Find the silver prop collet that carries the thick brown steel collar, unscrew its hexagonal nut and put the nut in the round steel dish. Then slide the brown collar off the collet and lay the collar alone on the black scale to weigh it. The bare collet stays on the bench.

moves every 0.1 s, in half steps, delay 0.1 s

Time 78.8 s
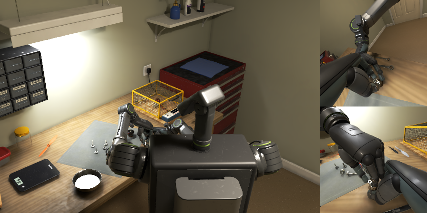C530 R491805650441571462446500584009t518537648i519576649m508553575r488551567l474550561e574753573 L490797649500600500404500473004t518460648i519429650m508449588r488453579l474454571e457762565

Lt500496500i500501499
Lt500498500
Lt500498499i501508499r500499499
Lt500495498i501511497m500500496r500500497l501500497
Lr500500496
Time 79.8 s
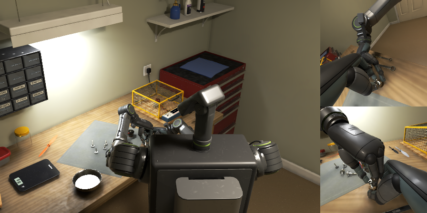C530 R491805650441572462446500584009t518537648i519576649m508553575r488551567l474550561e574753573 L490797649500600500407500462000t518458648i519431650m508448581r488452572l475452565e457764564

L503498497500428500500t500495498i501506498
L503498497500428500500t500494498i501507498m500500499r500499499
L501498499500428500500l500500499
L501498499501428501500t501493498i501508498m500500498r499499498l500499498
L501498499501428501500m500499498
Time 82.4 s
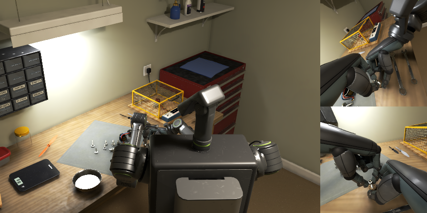C530 R491805649441572462446500584009t518537648i519576649m508553575r488551567l474550561e574753573 L490797649500600500485500401002t518459648i519431650m508448578r488450570l474451563e471781549

R503500494 L501498499500588500500t500506500i499493499m500500502r500501502l500501502
L500498497501602499500t500506500m500501506l501502503
L500496497501608499500t500503500i499496500r500501502l501502504
L500496497500610497500i500499500m499500506r500500502l501502504
L500494500500610497500i500501500m499500503r499500502
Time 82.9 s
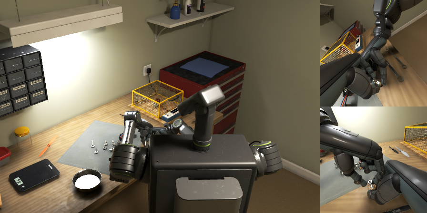C530 R491805650441572462446500584009t518537648i519575649m508553575r488551567l474550561e574753573 L490797649499600500438499422011t518465648i518424649m508449583r489451572l475453566e461775554

L500494500500604497500m499500503r499500502l500500502
L501494499501578496500m500500503r500500502l500500502
Lr500500503
Lr500500503l500500502
Lr500500504l500499501
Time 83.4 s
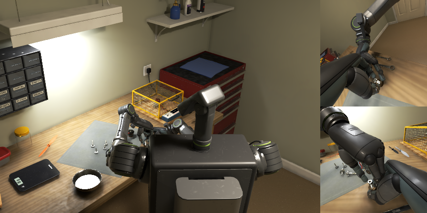C530 R491805650441572462446500584010t518537648i519575649m508553575r488551567l474550561e574753573 L490797649500600501404500471010t518465648i518424649m508449588r488451575l475454570e457763564

Lr500501504
Lr500501504
Lt500499500i500501500r500500502
Lt500496500i500505500r500499500
Lt500496500
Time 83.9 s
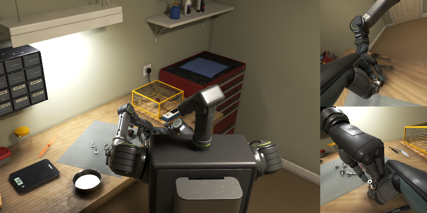C530 R491805650441571462446500584009t518537648i519575649m508553575r488551567l474550561e574753573 L490797649501600501404501473009t518464648i518425649m508449588r488453579l474453571e457762565

Lt500496500i500505500
Lt500496500i501505500
Lt500496500i500501500
Lt500496500
Lt500501500i500503499
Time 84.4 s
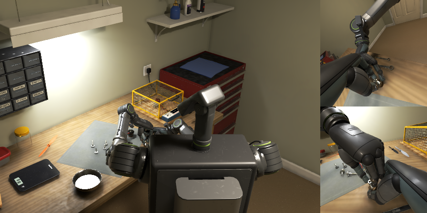C530 R491805650441571462446500584009t518537648i519575649m508553575r488551567l474550561e574753573 L490797649501600501404501473001t518458648i519429650m508449589r489453578l474453571e457762565

Lt500497499i501508498m500500498r500499499l501500499
Lt501494498i502510497m500500496r500500496l501500497
Li501508498
Lm500500496r500500496l501500497
L501498499499496501500t500496499i500505499m500500496r500500497l500500497
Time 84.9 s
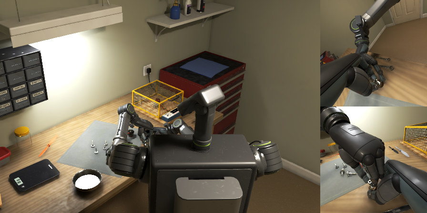C530 R491805650441572462446500584009t518537648i519576649m508553575r488551567l474550561e574753573 L490797649501600501404501473000t518458648i519432649m508448585r489453575l475453568e457762565

L501498499499480501500m500500496r500499497
L501498499499458501500i501504499l500499498
L501498499500440500500r499498499
L501498496500432500500l500499500
L501498499500428500500
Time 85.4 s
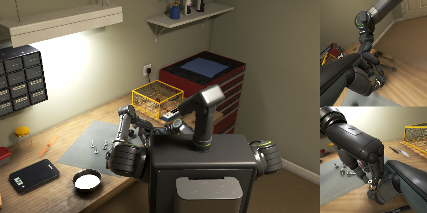C530 R491805650441572462446500584009t518537648i519576649m508553575r488551567l474550561e574753573 L490797649500600500411500454001t518458648i519431650m508448581r488451571l475452564e457766562

L501498499500428500500i500505498
L501498499501428501500t501495498i501506498
L503498497501428501500t501494498m500499499r500499499l501500499
L503498497501428501500t501493498i501506498m500499498r500499498l500500498
L503498497501428501500m500499497r500499498l500499498
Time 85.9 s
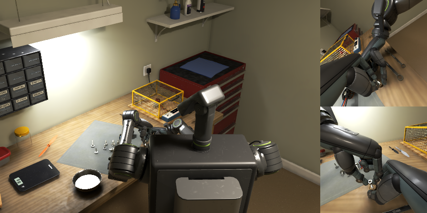C530 R491805650441572462446500584009t518537648i519576649m508553575r488551567l474550561e574753573 L490797649500600500442500418001t518458648i519432649m508448580r488450571l475452564e460775554

L503498497501428501500r500499498
L501496499501432501500i501507498
L501492499501448501500
L501488499
hold
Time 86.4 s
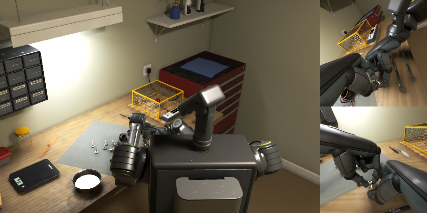C530 R491805650441572462446500584009t518537648i519576649m508553575r488551567l474550561e574753573 L490797649500600500482500402001t518458648i519432649m508447578r488449569l474451563e469780549

hold
hold
hold
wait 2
L503500497t500495499i500505499m500500499
L503504497t500498500i500502500m500500499
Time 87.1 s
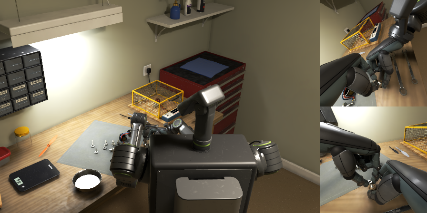C530 R491805650441572462446500584009t518537648i519576649m508553575r488551567l474550561e574753573 L490796649500600501485501401001t518458648i519432650m508447578r488449569l474451563e471781549

Lt500501500i500499500m500500501
L501504499500506500500m500500501
L501502499499532499500t500501500
L501502499500562500500t500501500i500499500
L501498499500588500500t501503500i500497500
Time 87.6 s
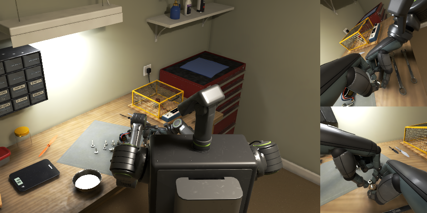C530 R491805650441572462446500584009t518537648i519576649m508553575r488551567l474550561e574753573 L490797649500600500481500402003t518460648i519430650m508447578r488449569l474451563e470781549

L500498497500602500500t500505500i499493499m500500502r500501502l500501502
L500496497499608499500t500504500i499495500m500501506r500502505l501502503
L500496497500610497500t500502500i499497500m500500505r500500505l500501503
L500494500500610497500r500500504
L500494500501604496500m500500503l500500502
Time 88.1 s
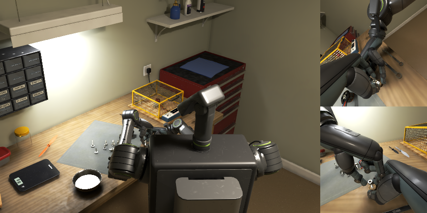C530 R491805650441572462446500584009t518537648i519576649m508553575r488551567l474550561e574753573 L490797649499600500427499431011t518464648i518424650m508448583r488451573l474453566e460773556

L501494499501578496500r500500502
Lm499500503r500500503l501500502
Lm499500502l500500502
Lm500500502r499501504l500500502
L504496498r499501504
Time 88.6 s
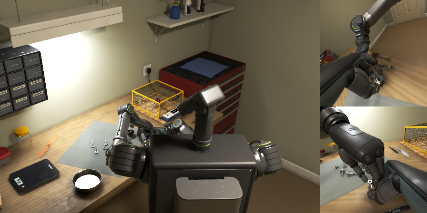C530 R491805650441572462446500584009t518537648i519575649m508553575r488551567l474550561e574753573 L490797649500600501404501472011t518464648i518424649m507447586r488451576l474453568e457762565

Lm500501501l501500501
Lt500498500i500503500r500500501l501501501
Lt500495500i501506500m500500501r500499500l501501501
Li501506500r500499499
Lt500496500i501506500
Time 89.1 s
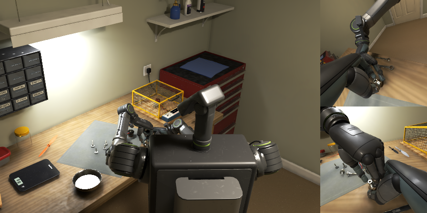C530 R491805650441571462446500584009t518537648i519576649m508553575r488551567l474550561e574753573 L490797649501600501404501473007t518462648i518427650m508448588r488453579l475453570e457762565

Lt500496500i500504500
Lt500496500i500501499
Lt500499500i500504499
Lt500496499i501508498m500500498r500500499l500500499
Lt500494498i501510498m500500496r500500496l501500497
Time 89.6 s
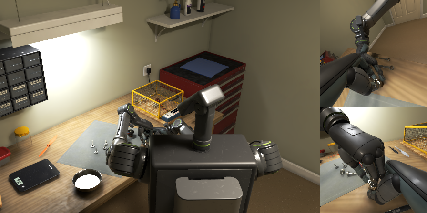C530 R491805650441571462446500584009t518537648i519576649m508553575r488551567l474550561e574753573 L490797649501600501404501473001t518458648i519430650m508448589r488452578l475454571e457762565

Lt500493497i501510497
L501498499499498501500t500495498i501507498m500500496r500500496l501499497
L501498499499480501500m500500496r500499497l500500497
L501498499499458501500m500500496l500499498
L500498497500440500500i501505499r500499498l500499498
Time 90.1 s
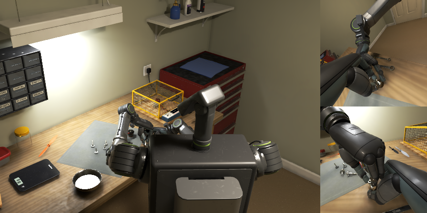C530 R491805650441572462446500584009t518537648i519576649m508553575r488551567l474550561e574753573 L490797649500600500405500469001t518459648i519432650m508448582r488452573l475453566e457762565

L501498496500432500500r500499499l500499499
L501498496500428500500i501506498
L503498497501428501500i501507498r500499500
L501500499501428501500t501494499r500499499
L501498499501428501500t501493498i501508497m500500499
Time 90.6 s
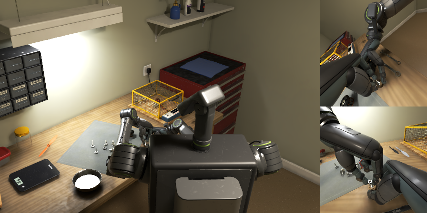C530 R491805650441572462446500584009t518537648i519576649m508553575r488551567l474550561e574753573 L490797649500600500428500431001t518459648i519432650m508448581r488451571l474452564e458772557

L501498499500428500500t501492498i501509497m500500498r500499498l501500499
L501498499500428500500m500500497l501499498
L503498497501428501500r500499498
L503498497501432501500
L503494497501448501500
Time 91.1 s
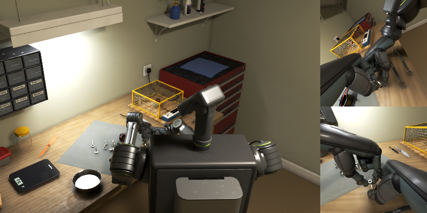C530 R491805650441572462446500584009t518537648i519576649m508553575r488551567l474550561e574753573 L490797649501600500463500407001t518459648i519432650m508448578r488450569l475451563e465779551

L503490497
L501488499
hold
hold
hold
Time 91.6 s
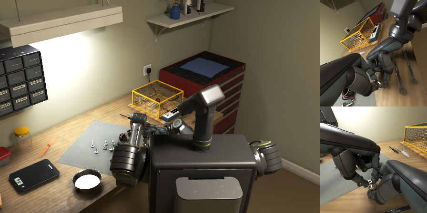C530 R491805650441572462446500584009t518537648i519576649m508553575r488551567l474550561e574753573 L490796649500600501485501401000t518458648i519433650m508448578r488450569l475451562e471781549

L503498497499500501500t500495499i501506499
Li501505499m500500501r500501501l500501501
Lm500500502r500501502l500501502
Rt500509498i501490497 L498492496m500500503
Rt500503499i500497499 L485464478500496497500r499500502
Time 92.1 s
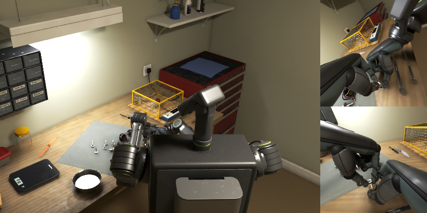C530 R491805650441572462446500584009t518537648i519576649m508553575r488551567l474550561e574753573 L490796649500600500485500401001t518459648i519432650m508448579r489451570l474452564e471780550

Rt500499500i500501500 L465434458503490494500
L443422432504482490500
Ri500501500 L426428412504476487500
Rt500499500 L416442397502472483500
R503496494t499497500i500503500 L410454388502472483500t502493498i501506498
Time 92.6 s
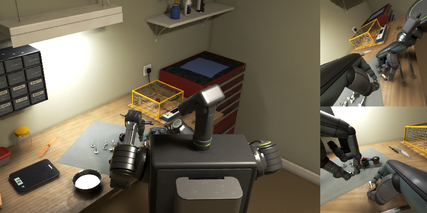C530 R491805650441572462446500584012t518536648i518578649m508553575r488551567l474550561e574753573 L482785640505600503494503400001t518459648i519432650m508448580r488451572l474452565e463782547

Rt499491500i500507500m500499504r500499502l500498502 L405466384501474484500i501507498m500500499r500500499
R506494497i500507500m500498508r500496504l500499503 L404474383501476484500t502492497i501508497m500500498r500499498l501500499
R516484503t500495500i500503500m500498509r500498507l501498507 L404480383502476486500t501492498l500500498
R530474511m500500507r500499505l501499504 L405486381502476486500m500500498r500499498l500499498
R541464518m500501505r500500503l500500503 L405490381501478487500
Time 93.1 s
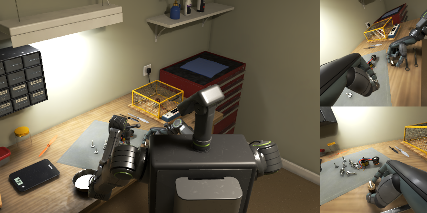C530 R492805650442572462446500584023t518527648i518585649m508551584r488548573l474548566e574753573 L464779619515599507512505401001t518459648i519433650m508448579r488450570l474452563e440785533

R543458521m500500503r500500502l500500502 L406494380501478487500i501507498m500500498r500500499
R543456521m500500502r500500502 L406498380499478486500
R543454521r500500503l501500502 L404502380502478486500
R543454521 L404506380501478484500
R541456521r500500502l500499501 L405510381502476486500
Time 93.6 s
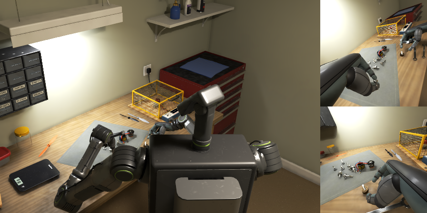C530 R500797655441572463446500584023t518527648i518584649m508551588r488548577l474548569e579752575 L446779598521597511527505404001t518458648i519432650m508447577r488450569l474451562e409778508

R530466514l500499501 L408516384502476486500
R520478508r500500501 L411522387502476486500
L417530392503474484500t500495498i501506498m500500501
L420536395502474483500i501505499m500500502r500500501l501501501
L429552406503472481500m500500503r500501502l501501502
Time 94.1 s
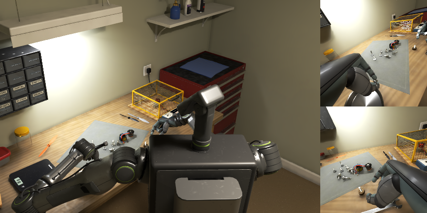C530 R504793657442572462446500584023t518527648i518584649m508552588r488548578l474547571e582749578 L428783577528594517543504410001t518459648i519432650m508447577r488450569l474451562e382751473

L438572417503472481500
L454570437503476484500i501506498r500501502
L473550459502484491500
hold
hold
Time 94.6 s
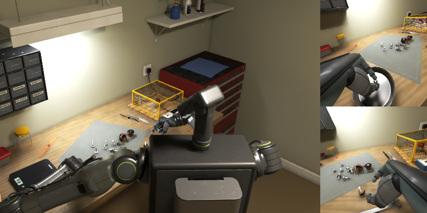C530 R504793657441572462446500584023t518527648i518584649m508552588r488548578l474547571e582749578 L418794564535591524556500417001t518459648i519432650m508447580r488451572l474452564e378736451

hold
hold
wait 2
R503496494
R504494493
R505494491
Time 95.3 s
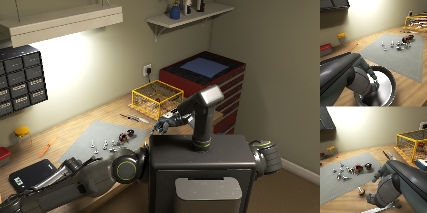C530 R504793657442572462446500584023t518527648i518584649m508552588r488548578l474547571e582749578 L418794564534591524557500418001t518459648i519432650m508447580r488451572l474452564e379737450

hold
hold
hold
hold
L500510497
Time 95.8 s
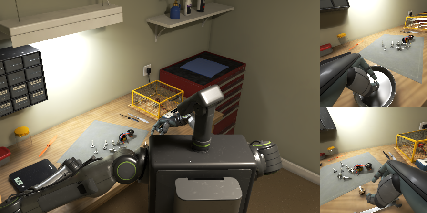C530 R504792657441572462446500584023t518527648i518584649m508552588r488548578l474547571e582751577 L418794564534591524557500418001t518459648i519432650m508447580r488451572l474452564e379737450

L500520497
L500530497
L501530499
L503526497
L501520499
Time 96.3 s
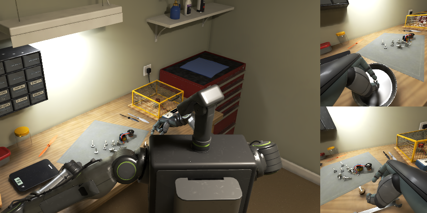C530 R504792657442572462446500584023t518527648i518584649m508552588r488548578l474547571e582751577 L417799564535591524557500418001t518459648i519432650m508447580r488451572l474452564e382742449

L503512497
hold
L503502497
Lt502494499m500501501l500500501
hold
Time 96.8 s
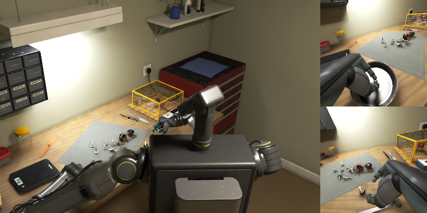C530 R504792657442572462446500584023t518527648i518584649m508552588r488548578l474547571e582751577 L418801564534591524557500418001t518459648i519432650m508447580r488451572l474452564e384747448

hold
Rt500502500i499499500 Lt500496499i500504499
Rt500505500i499496500 Lt500499500i500501500
Rt500505500 Lt500501500i500499500
Rt500504500i500495500 L501498499
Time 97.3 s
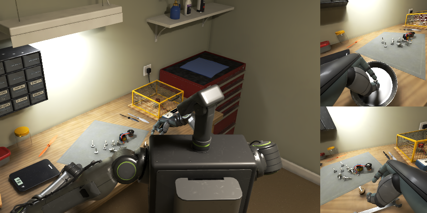C530 R504792657442572462446500584019t518530648i518582649m508552588r488548578l474547571e582751577 L418801564534591524557500418001t519459648i519432650m508448581r488451572l474452565e384747448

Rt500504500i500495500 Lt500501500
Rt500504500i500495500 Lt500501500i500499500
Rt500504500i500495500 Lt500504500i500497500
Rt500504500i501495500 Lt499508499i499491499m500500502r500500502l500501501
Rt500504500i501495500 Lt499512500i499488499m500500503r500501503l500500502
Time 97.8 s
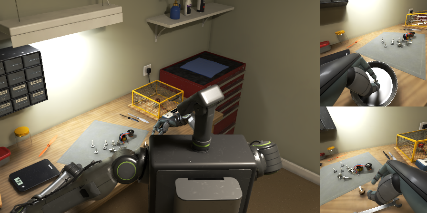C530 R504792657442572462446500584010t518536648i518576649m508552588r488548578l474547571e582751577 L418801564534591524557500418004t519461648i519430650m508448581r488451572l474452565e384747448

Rt500504500i501495500 Lt499515499i499488499r500502504l500500502
Rt500504500i500495500 Lt499515500i499490500m499500503r500501503l501500502
Rt500504500i500495500 Lt499516499i499491500r500500503l501500502
Rt500504500i501495500 Lt500505500m500500503l500500502
Rt500504500i501494500 Lt500499500i500497500m500500503l500500502
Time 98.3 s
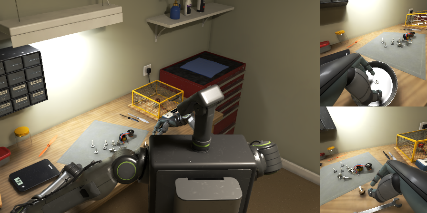C530 R504792657442572462446500584000t518543648i519567650m508552588r488548578l474547571e582751577 L418801564534591524557500418036t517484647i518412649m507448586r488453577l474452569e384747448

Rt500504500i501494500 Lt500495501r500500501
Rt499505500 Lt500496501l501501501
Rt500505500 Lt500496500i500503500
Rt500502499i500496499 Lt501493499i501507499m500500497r500499497l501500498
Rt500504498i500494498m500500498r500500498l501500499 Lt500493499m500500496r500500496l501500497
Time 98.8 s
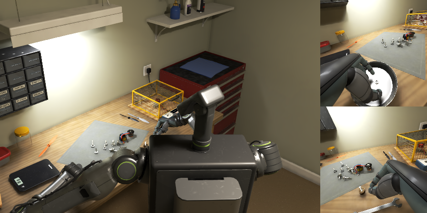C530 R504792657442572462446500584000t518548649i520563650m508552588r488548578l474547571e582751577 L418801564534591524557500418031t518479648i518412649m507448588r488453579l475453570e384747448

R503496497t500504498i501494498m500500497r500500497l501500497 Lt500501500i500497500m500500501r500500501l500500501
Rm500500496r500500496
Rt500505499i500499500r500501497l500501498 Lr500500502
Rt500505499m500500499r500501499
Ri500501500m500500501r500501501l500500501
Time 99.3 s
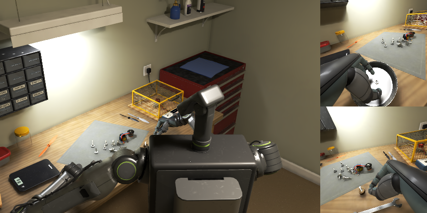C530 R504792657442572462446500584000t518546648i520560649m508552584r488548574l475547567e582751577 L418801564534591524557500418030t518478648i518411649m507448588r488452579l475453571e384747448

Rt501505498i501498499r500500501l500500501
hold
Rt500503499i500501500
Rt500505499i500501500m500500501
Lt499500501
Rt500505498
Rt500504499i500502501r500500501l501499501
Lt499501500
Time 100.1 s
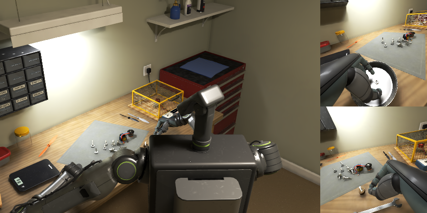C530 R504792657442572462446500584000t518545648i521559649m508552585r488548575l474547568e582751577 L418801564534591524557500418031t518478648i518410649m507448588r488452578l475453571e384747448

Rt500504499i500501500
Rt500505498i500498499m500500499r500500498l500500498
Rm500500497l500501498
Rt500503499i500501500m500500498
Rt500504499i500501500m499500500
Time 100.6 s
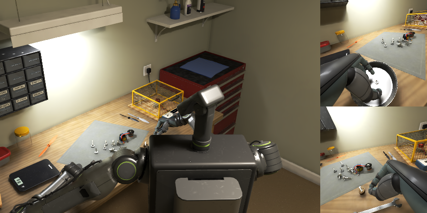C530 R504792657442572462446500584000t517545648i521559649m508552583r489548574l475547567e582751577 L418801564535591524557500418031t518478648i518410649m507448588r488452578l475453571e384747448

Rm500500501
hold
Ri500502500
hold
Rr500500501
Rl500500501 Lt499502499
Rt500504498
Ri500502500
hold
Rt500505499i500501500m500500499r500501499l501500499
Rm500500498r500501498l501500498 Lt500500501
Rr499501498l500500498
Rt500504498i500502500r499500498 Lt500499501
L504492501
Ri500502500 L515458513501500499500
